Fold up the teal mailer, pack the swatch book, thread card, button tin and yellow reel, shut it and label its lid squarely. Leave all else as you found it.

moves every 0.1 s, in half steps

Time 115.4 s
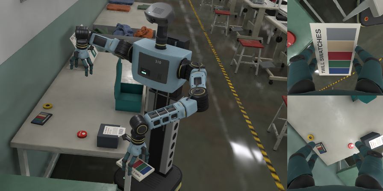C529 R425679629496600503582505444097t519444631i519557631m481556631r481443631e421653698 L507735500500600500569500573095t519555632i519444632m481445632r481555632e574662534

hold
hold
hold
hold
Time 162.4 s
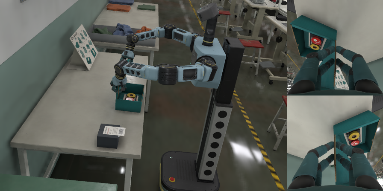C529 R485716724480588458585494447000t519493631i519507630m481507631r481494631e564658780 L477716647489588546407507465000t519507630i519494630m481493631r481506630e541653573

R525498479479564478500 L530498514514436473500
R523498478476564478500 L527498517519436474500
R521500474474562481500 L525500520522436476500
R518500471471562484500 L524500522525436479500e511488486
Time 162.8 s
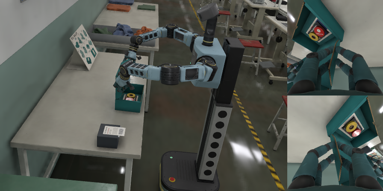C529 R488716720474585455557476422000t519494630i519507631m481508631r481494631e568658783 L482716650483585550429525434000t519506630i519493631m481492631r481506630e544651570

R516500471470562489500 L522500523525438482500e512482489
R513500472471560492500e517498511 L518500525527440486500
R510500472471556494500e515498510 L515500525526444490500
R507500472474552497500t500511495i500481489r500517491e514492509 L511500524525448495500t500489496i500519489m500519489r500484492
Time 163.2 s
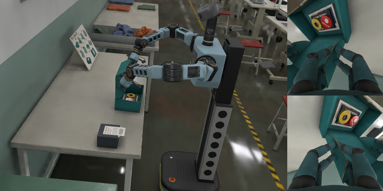C529 R490716716461579453525460412000t519494630i519508632m481508632r481494630e572657786 L484716654470579554459540418000t519506630i519492631m481492631r481506630e546647568

R505498475482544500500 L509498520518458497500e501486506
R505498481490534502500 L510498516511468499500e498496506
R510502488495520506500 L514504509506480505500e501510496
R520510491497508513500 L522510505504490511500e504520488
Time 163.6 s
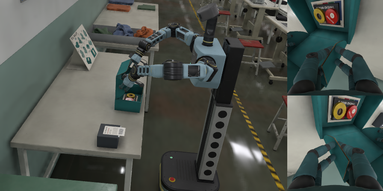C529 R491716713451576457509455411000t519494630i519509631m481509632r481495630e573656786 L485716656460576552475545414000t519506630i519492632m481491631r481505630e546645568

R531516494498500519500 L531516500505500517500e512538476
R538522495498496522500t500510496m500478488r500515492 L538522498506504521500m500521489r500486493e520556462
R539530496499496523500 L541530497507506523500e524580461
R539538493499496523500e520516511 L540538499507504523500e533602460
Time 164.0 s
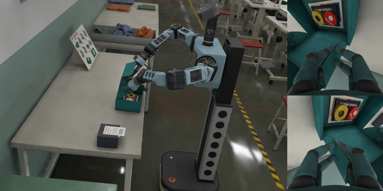C529 R496719713441569457515458411000t518494630i519508631m481509632r481495629e578659789 L491720655451569554468543416000t518506630i519492632m481491631r481505629e550653563

R536542493499494523500e533546514 L535540498505504522500e535604469
R532542495499492520500i500480488r500512495e532554511 L530540498502506520500t500489495i500520488r500488495e536592475
R525540497499494514500e528552507 L524538499502506517500e532574482
R519536495500496510500e517536504 L520534501503504513500i500521488r500490497e527560489
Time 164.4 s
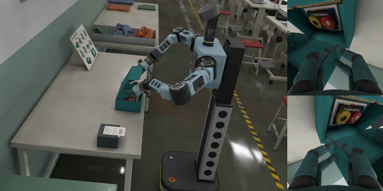C529 R501724713434561456522460411000t518493631i519508631m481510632r481496628e584666792 L495724655443561555462540417000t518507631i519492631m481491631r481504628e556669557

R514528496499496504500t501512495r500510497e510524500 L514526501e519544495
R508522496499496502500 L509520502502504501500e513526497
Le504512501
Lm500522488r500491498
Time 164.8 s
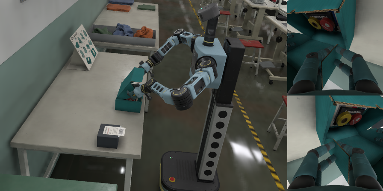C529 R502726713431557456525462411000t518493631i519508631m481510632r481496628e586669792 L497726654440557556459538417000t518507631i519492631m481491631r481504628e559675556

Ri500479487m500477487r500509498
R501512496 L502510504499502494500
Li500521487r500492498
hold
Rt501509496i500484491m500482491r500506499 Lt501486493i499523485m499525485r499490497
Rt500503499i500494498m500494498r500502500 L503512503500504497500t501485493i499525484m499527484r499489497
R507512495t500499500i500501500m500501500r500499500 L503516503t501485492m499526484
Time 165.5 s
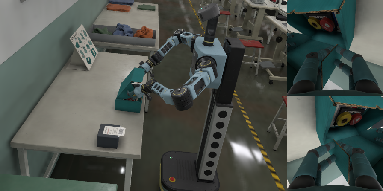C529 R502726713431557456525462411000t518492631i519509631m481510632r481496628e587670792 L497727654440557556459538417000t518507631i519492631m481491631r481504628e560676556

R533514494t500497500i500503500m500503500r500497500 L503516503500502497500m499526484
R563514495t501500500i500500499m500500499r500499500e542508511 L503514503i499525483m499526484r499489497
R589506508504496495500t500498500i500501499m500502500r500499500e571502517 Li499525483m499526484r499490497
R594492527511492493500t500490499i500508499m500509499r500491501e589482521
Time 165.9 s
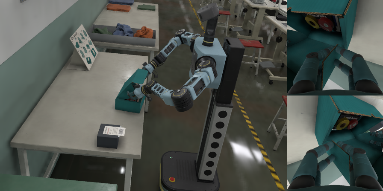C529 R511728712433559455525461411007t518489632i519512632m481513632r481493628e593670794 L497728655440556557458538418000t518507631i519493631m481490631r481503628e560677556

R572470561523482491500t501478499i500522499m500522499r500473502 Li499524484m499527484r499492499
R540446584534472487500t501467499i500535496m500535496r500459501 Li499524485m499530483r499496499
R506428572544460481500t501466500i500541496m500540493r500460501
R487420541549448475500t500478500i500525499m500532492r500475500
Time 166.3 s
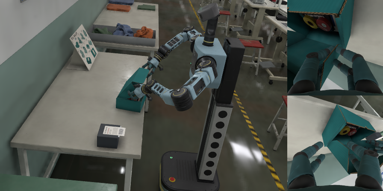C529 R520721724443571459534475409069t519458631i519543630m481549630r481458631e605663796 L498728656440557557457538418000t518508631i519493630m481488632r481501628e560677556

R477416509550438471500i500510501m500513499r500489500 Lt502485493i499524485m499530483r499494498
R474414497549432468500m500496503
R472414493546430465500m500489504 Li499524484m499529482r499494498
R471414492542428464500m500490503e356488452 Li499524484m499530482r499494498
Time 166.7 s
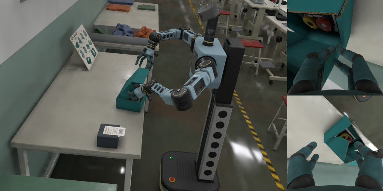C529 R516707725472590467563492423090t519448631i519554631m481559630r481447631e589664793 L498727655440557557458538418000t518508631i519493631m481489631r481502628e560676556

R471420482538426463500e356470437 L498508496500500497500
R471428466530428463500
R468450428525432463500
R467474388520436462500 Li499524484m499530482r499494498
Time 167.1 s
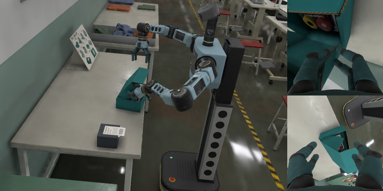C529 R511695720504598480588487454090t519448631i519553631m481553631r481447631e564659780 L498727655440556557457538418000t518508631i519493630m481489631r481502628e560677556

R467490360516438464500e372460344 Li499524484m499530482r499494498
R469500351511444465500e396444330 Li499524484m499530482r499494498
R473524362507456472500e424462337 Li499524484m499530482r499494498
R479550380504470483500 L498510496i499524484m499530482r499494498
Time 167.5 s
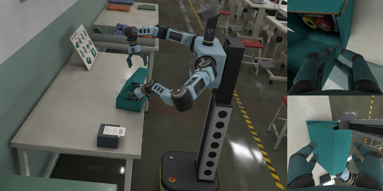C529 R506695696530595494594469484090t519448631i519553631m481553631r481447631e544652752 L498727655440556557457538418000t518508631i519493630m481489631r481502628e560677556

R486570409502482491500 Li499524484m499530482r499493498
R492576437500492497500 Li499524484m499530482r499494498
R497566466 Li498524484m498530481r499494498
R500550487 Li498524484m498530481r499493498
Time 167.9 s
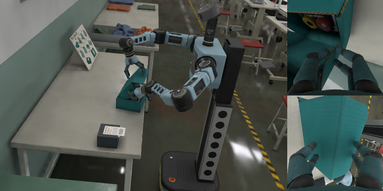C529 R504707683535594497593465491090t519448631i519553631m481553631r481447631e540657737 L498727655440556558457538418000t518508631i519493630m481489631r481502628e560677556

R500528497 Li498524484m498530481r499493498
Li498524484m498530481r499493498
Ri500498500 Li498524484m498530481r499494498
Ri500497500 Li498524484m498530481r499493498
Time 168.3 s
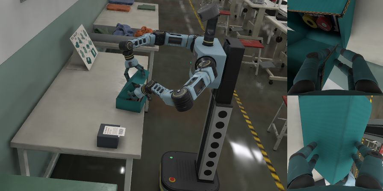C529 R504710682535594497593465491091t519448631i519555631m481553631r481447631e540658737 L498728655440556558457538418000t518508631i519493630m481489631r481502628e560677556

Li498524484m498530481r499493498
Ri500496500 Lt502482490i498528480m499535476r499491496
R499500502500504500500 L493508496t502480490i498530478m499537474r499488495
R496500502500508500500i500496501 L487508497t502480489i498530477m499536474r499488494e496506505
R493500502500512500500i500496501 L478508498i498531477m499536474r499488494e494510508
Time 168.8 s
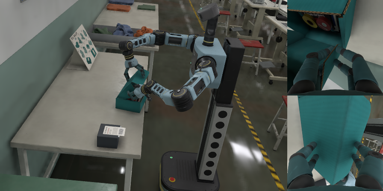C529 R504710682535594496593465489090t519448631i519553631m481553631r481447631e540658737 L497727655440556558457538418000t519507630i519493630m481489631r481502628e560677556

R490500502500514500500 L474508500i498531477m498536474r499488495e492512509
R489500504500516500500 L473508498i498531477m498536474r499489495e491510511
R489500504499516502500 L473508498i498531477m498536474r499488495e491510511
R492502504499514502500 L477508499i498531477m498536474r499489495e492510509
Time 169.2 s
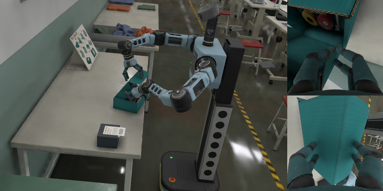C529 R502710683534594493592465480088t519448631i519551631m481553631r481447631e540658738 L493728655441556558457538418000t519507630i519494630m481489631r481502628e559679557

R496502502500510500500 L483508499i498531477m498536474r499489495e494508508
Li498531477m498536474r499489495e496510507
Ri500500501 Li498531477m498536474r499489496
R502500501 Li498531477m498537474r499489496
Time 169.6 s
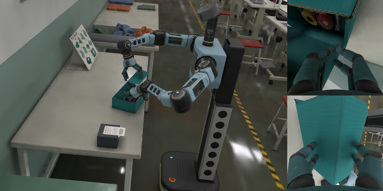C529 R501710683534594491590465476088t519448631i519551631m481553631r481447631e540659738 L491728656441556558457539419000t519507630i519494630m481489631r481502628e559680558

Ri500501500 Li498531477m498537473r499488495
Li498531477m498537473r499488495
L502500501500500500500i498531477m498537473r499488495
Li498531477m498537473r499488495
